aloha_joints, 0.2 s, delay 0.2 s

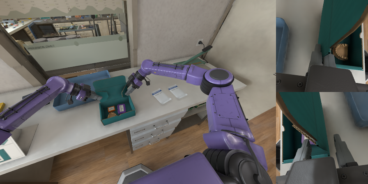R joints 105 41 66 82 -15 -67 -53, 576 -91 138, -2 70 -71, 100 3 -1, 49. L joints 86 44 93 84 -34 -74 -38, 574 84 138, 0 -71 -70, -100 0 0, 7. Torso joints 781. Base. Camera 126 -25 598, 65 -22 -73, -32 -95 0
[1.507, 0.762, 1.628, 1.464, -0.601, -1.296, -0.666, 0.08, 1.837, 0.707, 1.153, 1.425, -0.257, -1.169, -0.928, 0.52, 0.781, 0.000, 0.000, 0.000]

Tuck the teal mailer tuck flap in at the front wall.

[1.503, 0.759, 1.626, 1.457, -0.601, -1.298, -0.670, 0.06, 1.878, 0.692, 1.146, 1.231, -0.163, -1.395, -0.912, 0.58, 0.781, 0.000, 0.000, 0.000]
